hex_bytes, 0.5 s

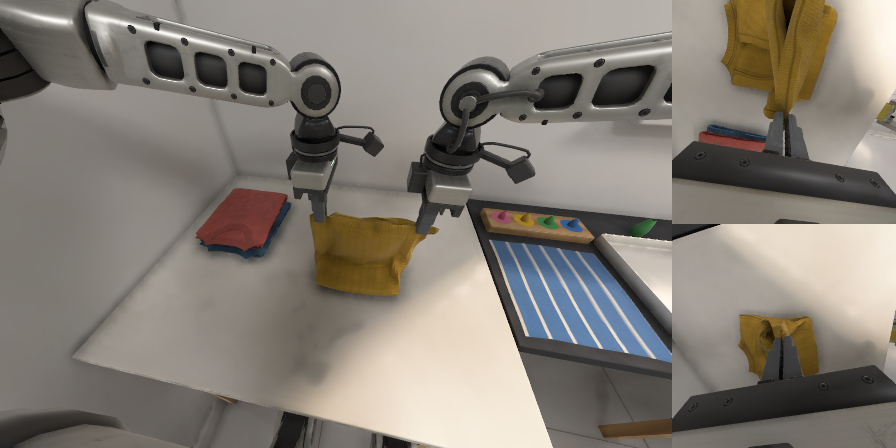R 153 280 280, 0 100 0, -18 0 -98, 2. L -29 281 313, 0 100 0, -18 0 -98, 5. Base. Camera 438, 0 70 71, 100 0 0

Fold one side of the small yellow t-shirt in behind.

800800800800800800FFF800800800800800800F045BC800800
